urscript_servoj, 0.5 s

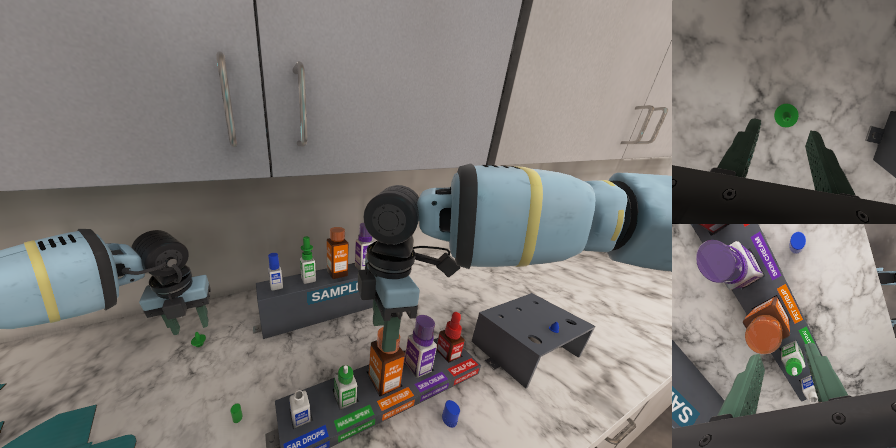R joints 144 22 -107 93 117 -84 149, 494 -81 173, -1 0 -100, -99 -12 1, 44. L joints 128 47 -107 83 -88 78 -123, 608 339 75, 17 6 -98, 36 -93 1, 48. Torso joints 424. Base. Camera 198 0 474, 94 0 -34, 0 -100 0
servoj([2.5049, 0.3781, -1.8751, 1.6210, 2.0363, -1.4612, 2.5940]) # right
rq_move(154) # right
servoj([2.2383, 0.8149, -1.8736, 1.4425, -1.5381, 1.3566, -2.1506]) # left
rq_move(144) # left
set_torso([0.424])
set_base([0.000, 0.000, 0.0000])

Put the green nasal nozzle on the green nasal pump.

servoj([2.1937, 0.7024, -1.8439, 1.1788, -1.3808, 1.4840, -2.1486]) # left
